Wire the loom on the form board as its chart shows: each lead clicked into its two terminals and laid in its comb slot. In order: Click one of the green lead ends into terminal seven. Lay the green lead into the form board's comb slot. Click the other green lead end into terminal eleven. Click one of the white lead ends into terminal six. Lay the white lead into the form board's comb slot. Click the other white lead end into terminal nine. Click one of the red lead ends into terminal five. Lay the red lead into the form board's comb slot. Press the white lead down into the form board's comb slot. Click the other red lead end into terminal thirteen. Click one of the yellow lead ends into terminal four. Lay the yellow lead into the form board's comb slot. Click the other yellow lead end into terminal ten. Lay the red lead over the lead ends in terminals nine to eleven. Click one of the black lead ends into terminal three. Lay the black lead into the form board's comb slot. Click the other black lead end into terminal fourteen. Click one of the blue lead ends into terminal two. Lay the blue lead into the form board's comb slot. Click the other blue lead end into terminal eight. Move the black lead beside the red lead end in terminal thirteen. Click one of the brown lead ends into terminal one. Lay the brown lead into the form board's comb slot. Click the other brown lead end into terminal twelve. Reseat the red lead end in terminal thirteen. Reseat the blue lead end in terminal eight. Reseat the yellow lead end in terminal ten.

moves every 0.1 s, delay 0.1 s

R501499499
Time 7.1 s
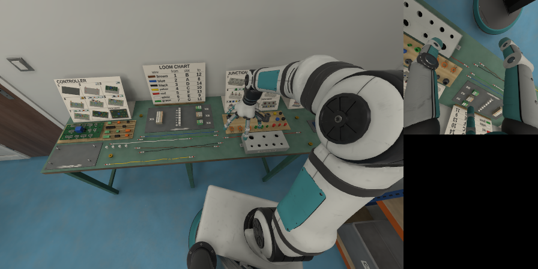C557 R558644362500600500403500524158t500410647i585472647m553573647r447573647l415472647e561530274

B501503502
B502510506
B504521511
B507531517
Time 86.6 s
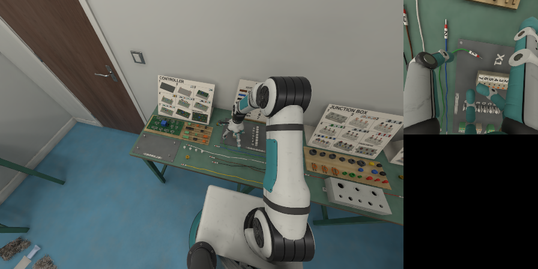C557 R560704384500600500591500542052t500436647i612464630m511515633r489515633l387464629e561563319

R497499497500517500500t500495500
R497499497500516500500t500489501i500500499m499499499r501499499l502500501
R497498497500515501500t500488500i501499499m500501500r500501500l500499500
R499498498500509501500t500495499l499500500
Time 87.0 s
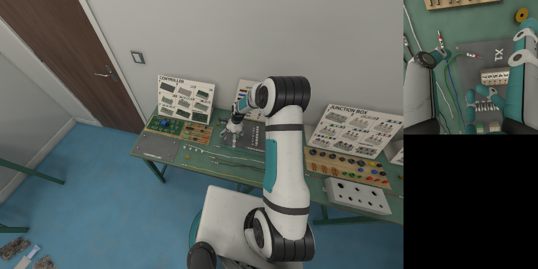C557 R558704384500600500598500520059t500424647i610464632m511515632r489515632l387463629e561562319

R500499498500503500500t500503499m500501500
Rt500507500
Rt500507500i501500499
Rt500507500
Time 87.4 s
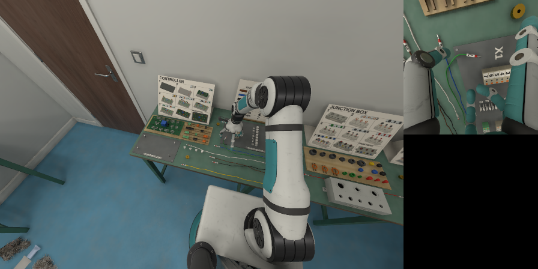C557 R558704383500600500598500519055t500432647i612463630m511516632r489516633l387464629e560562318

R501499499t500506500r500499500
hold
hold
hold
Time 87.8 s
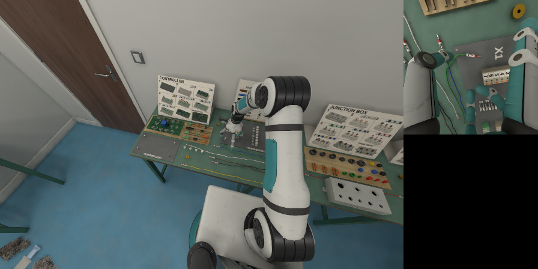C557 R559704384500600500598500519051t500437647i611464631m511516632r489515633l387464629e560562319

Rt500499500
Rt500498500
Rt500497500
Rt500488501m500499500
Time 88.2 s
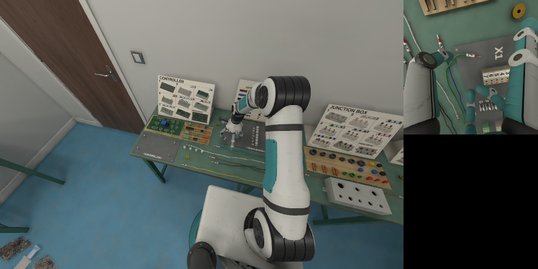C557 R559704384500600500598500519053t500435647i611464631m511516632r489515633l387464629e560562319

Rt500492501i499500500m499498499r502498499l503501503
Rt500497500i496501503r502498498l506501505
Ri495502504l506501505
Rt500501500i497501503m499499499l506502505
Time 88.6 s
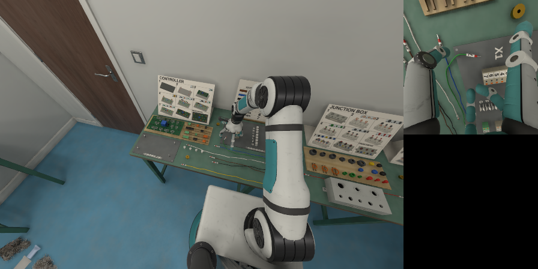C557 R559704384500600500598500519054t500428647i603467638m510514631r491513631l392465634e560562319

Ri499500501l506502505
Rt500495499i510497491m501502501r498502502l494498495
Rt500499499
Rt500503499
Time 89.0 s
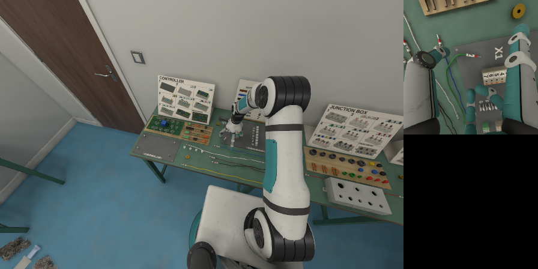C557 R559704384500600500598500519058t500426647i607465634m511515632r490514632l390464632e560562319

R500499499500501500500t500506500m500499501r500500501
R498502500500506500500r501499500
R495505500500512500500t500504500
R494506500500516500500t500504500m499499500
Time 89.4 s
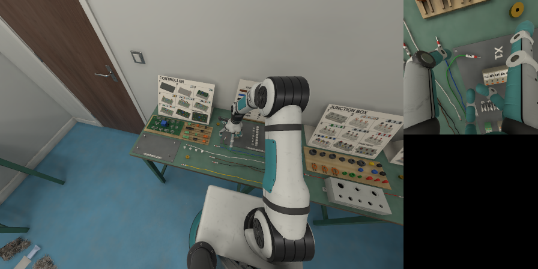C557 R557705384500600500599500510053t500432647i608465633m511514633r490514633l387463629e560563319

R494506500500517500500t500504500
R494506501501517500500
R494506501501517500500
R494505501500516500500t500499500
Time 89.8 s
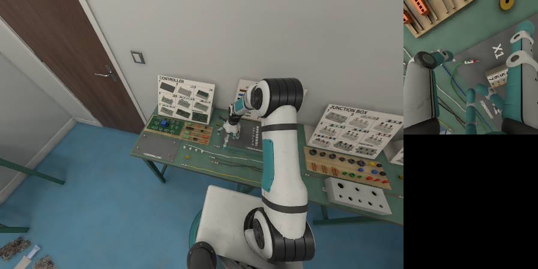C557 R554708385500600500599500485050t500436646i608465633m510514633r490514633l387463629e558566321

R493505501500516500500t500498500
R493506500500516501500t500497500
R494507500500517501500t500494501
R494506501501517500500t500491501i503499497m499498499r501498499l501500501
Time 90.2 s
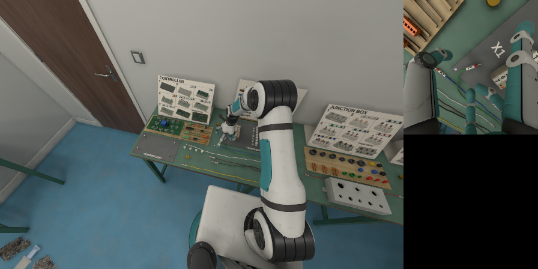C557 R551711385500600500592500461052t500432647i608465633m510514633r490514633l387463629e557568322

R494505501501516500500t500488500i505498496m500501500r500499500l500500499
R496503499500510500500t500495499m500501500r500500501
Rt500502499r500501500
Rt500507500
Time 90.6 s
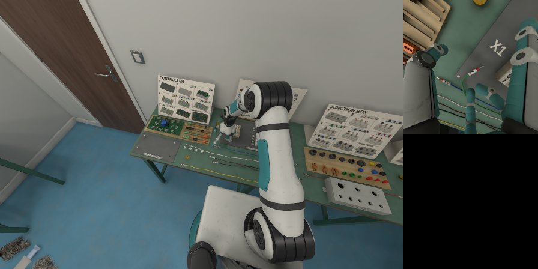C557 R550713386500600500585500447057t500424647i612464630m510514632r490513633l391464632e555570323

Rt500507500
R501499499t500507500
Rt500506500l496499496
Rt500505500
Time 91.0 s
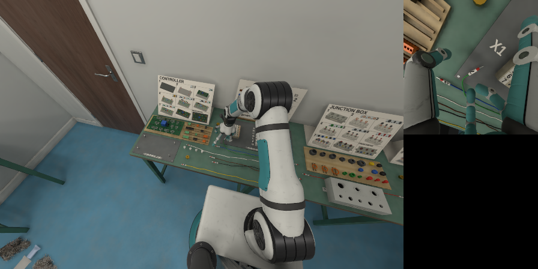C557 R550713386500600500585500447051t500433647i613463629m510514633r490514632l391464633e555570323

hold
Rt500501500
Rt500499500
Rt500497500
Rt500497500
Rt500489501m500499500
Rt500492501i497501503m499497498r501498499l498499498
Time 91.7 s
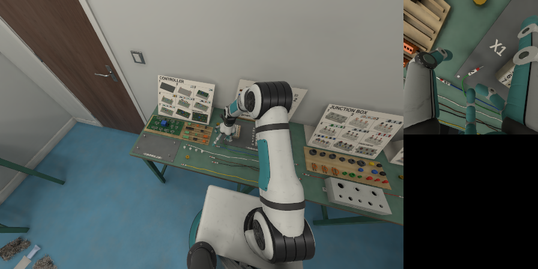C557 R550713386500600500585500448053t500430647i613463629m510514633r490514632l391465633e555570323

Rt500496501i494502505l501501501
Ri494502505l503501503
Ri494502505r501499499l504501503
Ri494502505m499500500l503501502
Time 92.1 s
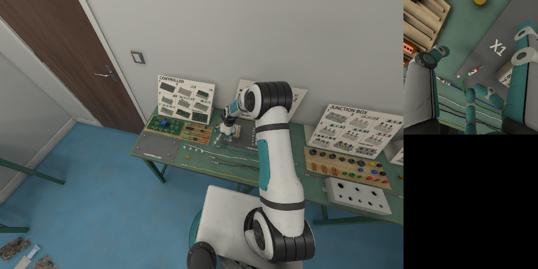C557 R550713386500600500585500448053t500426648i607465634m509512631r491512631l394466636e555570323

Ri494502505l502501502
Ri494502504l504502503
Ri495502503l504501503
Ri496501502l503501502
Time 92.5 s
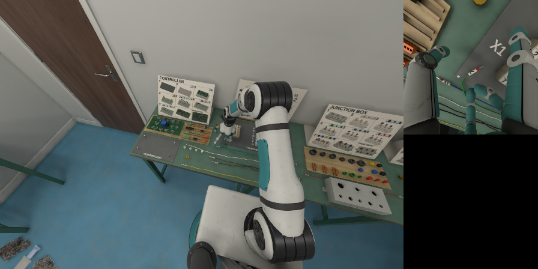C557 R550713386500600500585500448052t500426648i600467639m508512631r492512631l398467639e555570323

Ri495502503
Ri495501503
Rl501500501
Rl502500501
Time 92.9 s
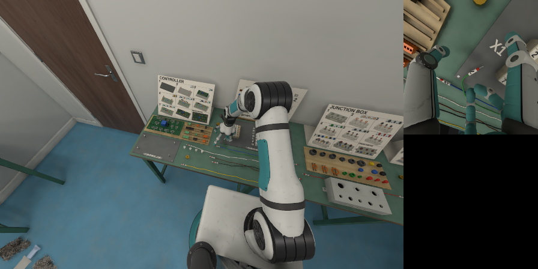C557 R550713386500600500585500448052t500426648i594469643m508512631r492512631l400468640e555570323

Rl501500500
Rl499500499
Rl501501500
Rl503501502
Rt500493499i520494486m503504502r497504502l486495489
Rt500497499l484495488
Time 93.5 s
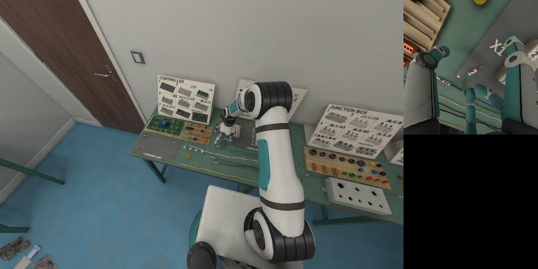C557 R550713386500600500585500448055t500424648i598468641m509512631r491513631l400467639e555570323

Rt500502499
Rt500506499
Rt500505499
Rt500505500
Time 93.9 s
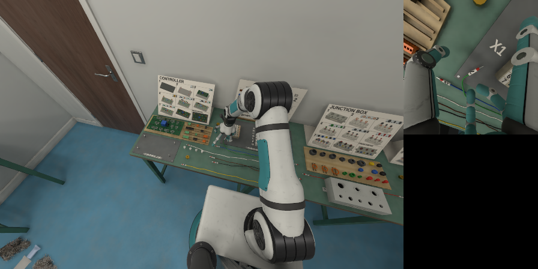C557 R550713386500600500585500448057t500428647i612463630m511515633r489516633l387464629e555570323

Rt500507500
Rt500507500
Rt500505500
Rt500503500
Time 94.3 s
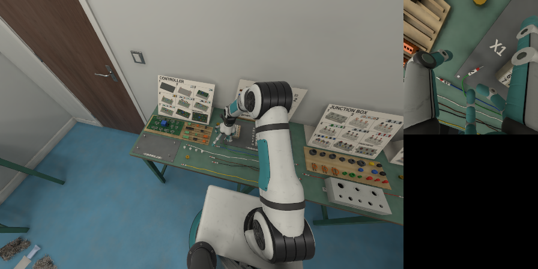C557 R550713386500600500585500448052t500437647i613463629m511516633r489516633l387464629e555570323

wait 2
Rt500499500
Rt500498500
Rt500493501m499499499r501499499
Rt500504501i497501502m495493494r505493494l502500502
Rt500490500i500500499m501500500r499500500l500500499
Rt500494499i501500499l500500499
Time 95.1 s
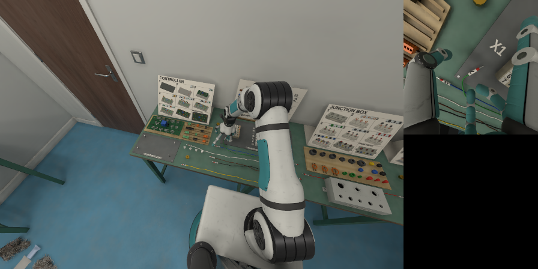C557 R550713386500600500585500448047t500435648i611464631m508512630r491512630l388464630e555570323

Rt500498499m503504503r497504503
hold
hold
hold
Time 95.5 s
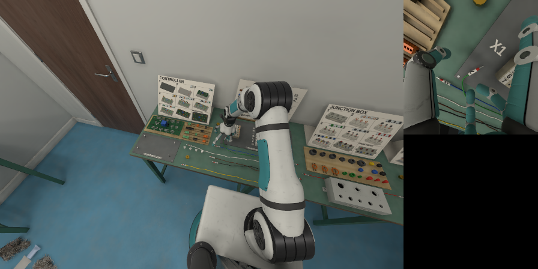C557 R550713386500600500585500448056t500431647i613463629m511515632r488516632l388464629e555570323

Rt500502500
Rt500503500
Rt500503500
hold
Rt500502500
Rt500501500
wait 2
Rt500496500m499499499r501499499
Rt500506501i496501503m495493494r505493494l501500502
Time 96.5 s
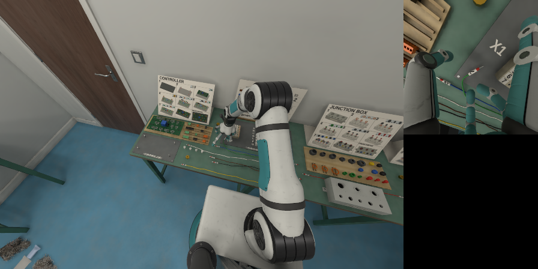C557 R550713386500600500585500448053t500435647i613463629m511516632r488516632l388464629e555570323

Rt500522499i494502505m491487489r510487489l503501503
Rt500531496i494502505m490486487r510486487l506502505
Rt500480499i503499497m504506505r496506505l499500499
Rt500472501
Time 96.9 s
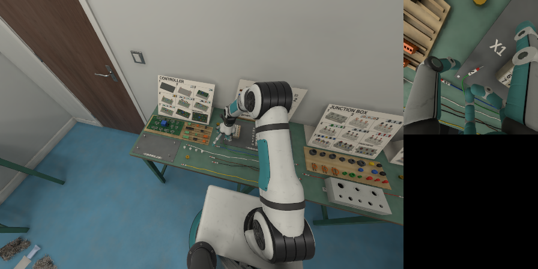C557 R550713386500600500585500448026t500453647i608465633m506504624r493505625l391465632e555570323

Rt500478500m505511508
hold
Rt500500499
Rt500498500
Rt500499500
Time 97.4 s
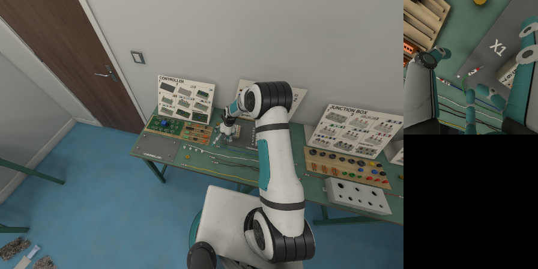C557 R550713386500600500585500448057t500429647i612464629m511515632r489515632l387464629e555570323

Rt500502500
Rt500504500
Rt500504500
Rt500504500
Rt500503500
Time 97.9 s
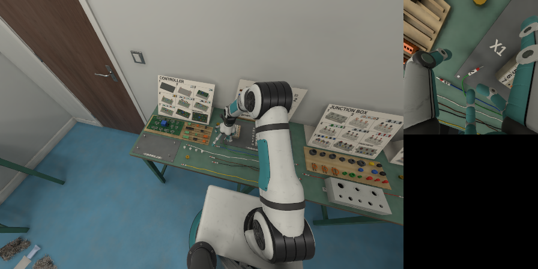C557 R550713386500600500585500448054t500434647i612464629m511515632r489515632l387464629e555570323

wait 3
Rt500499500
hold
Rt500496501m499499499r501498499
Rt500508502i499500502m494492494r506492494l504501504
Rt500525499i497501503m490487488r510487488l506502505
Rt500531495i494502505m490487487r510487487l506502505
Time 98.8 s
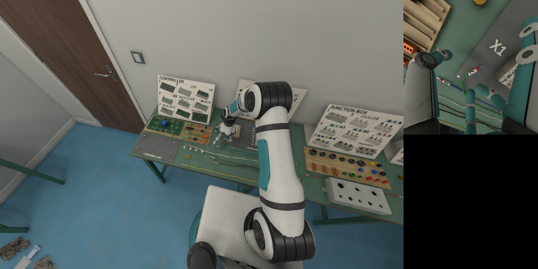C557 R550713386500600500585500448036t500444648i613463629m507509627r493508627l390464632e555570323

Rt500522495i493502506m493492492r507492492l506502505
Rt500514495i493502506m495497496r505497497l506502505
Rt500496496i508497493m505513510r494514510l494498494
Rt500506490l492497493
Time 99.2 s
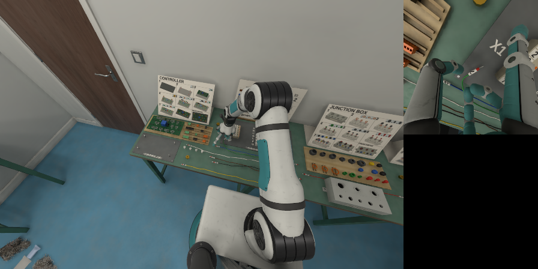C557 R550713386500600500585500448014t500468642i603466638m506502623r494502623l396466637e555570323

Rt500509491
R501498499t500513494
R501494499t500508498
R501488499t500505498m499499499r502498499
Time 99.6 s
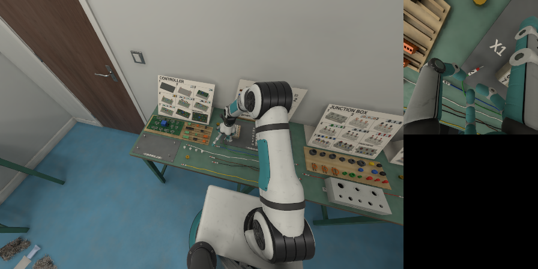C557 R550713386500600500585500448025t500476633i612463630m511515633r488515632l387463629e556569323

R500486499t500510493i498501502m495493494r506492494l504502504
R500487498t500502500i500500499m501501500r500501500l500501500
R501492499r498503502l499500499
R501497499i502500498m503504503
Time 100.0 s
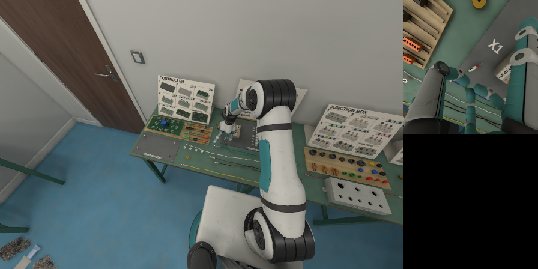C557 R550708386500600500585500448016t500483630i611464631m509513630r491513630l389464631e556566321

R501499499
hold
Rt500498500m501502500r499501500
Rt500495500m503504500r497504500
Rt500492500m505507500r495507500
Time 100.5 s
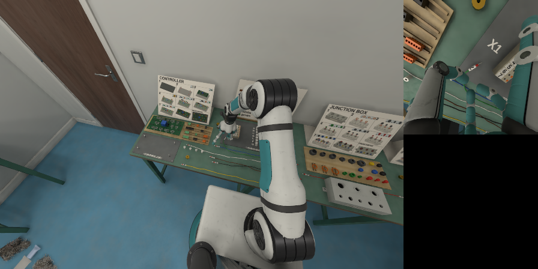C557 R550708386500600500585500448026t500479632i613464629m512517632r488517632l387464629e556566321

Rt500490500m506508500r494509500
Rt500489504m507509504r493509504
Rt500490507m507509508r493509508
Rt500489511m505508509r495507509
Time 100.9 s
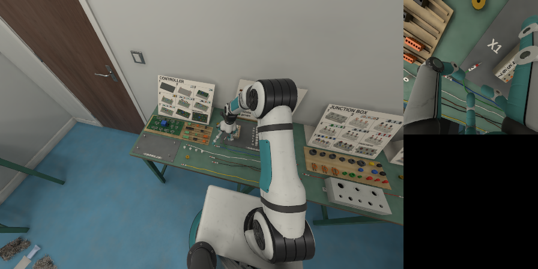C557 R550708386500600500585500448052t500466636i613464629m520527636r480527636l387464629e556566321

Rt500489511m505507509r495507509
Rt500489507m507510507r493509507
Rt500490502m507510504r493510504
Rm504505501r496505501
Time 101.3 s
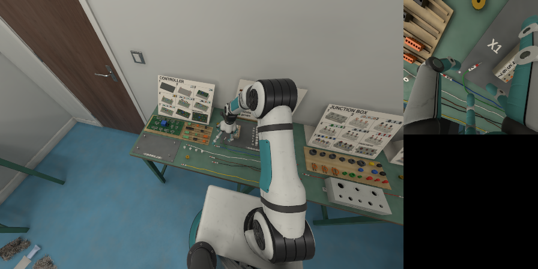C557 R550708386500600500585500448076t500453647i613464629m527537646r473536646l387464629e556566321

Rt500486500m495493494r505493494
Rt500491500m493490493r507491493
Rt500498500r506492493
Rt500507500m496494493r505494493
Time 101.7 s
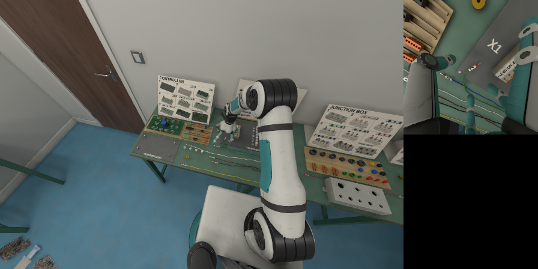C557 R550708386500600500585500448076t500441647i613464629m523532641r477532640l387464629e556566321

Rt500510500m495493493r505493493
Rt500511500m494492494r506492495
Rt500511497m494491497r506491497
Rt500511493m494492499r506492499
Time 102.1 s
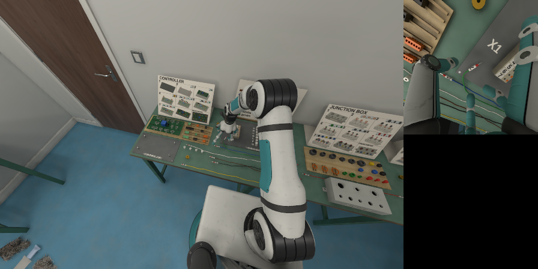C557 R550708386500600500585500448051t500455646i613464629m516522633r484522633l387464629e556566321

Rt500511490m494492500r506492500
Rt500510489m497496500r503496500
Rt500510493m497496500r503496500
Rt500510497
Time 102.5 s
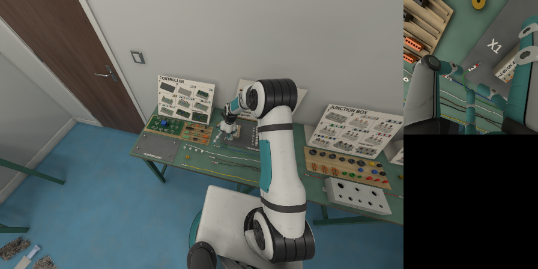C557 R550708386500600500585500448032t500467634i613464629m512516633r489516633l387464629e556566321

Rt500509499
Rt500507500
Rt500506500
Rt500505500
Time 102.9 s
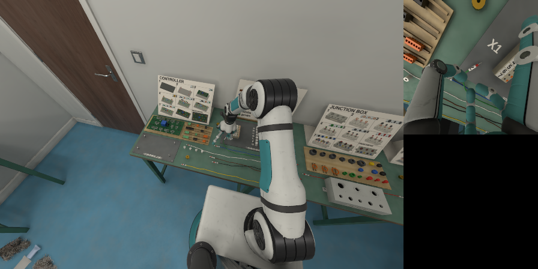C557 R550708386500600500585500448021t500478633i613464629m510514633r490514633l387464629e556566321

Rt500501499i499500501m499499499r501499499
Rt500504497i496501504m497496497r503496497l504501503
Rt500502500i500500501m500500499r499500500l500499500
Rm501501501r499501501l499499499
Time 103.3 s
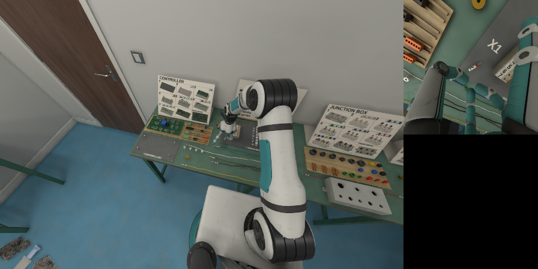C557 R550708386500600500585500448015t500483631i612464630m509512631r492512631l389464631e556566321

hold
hold
R500503499l499500499
R500507499i502499498
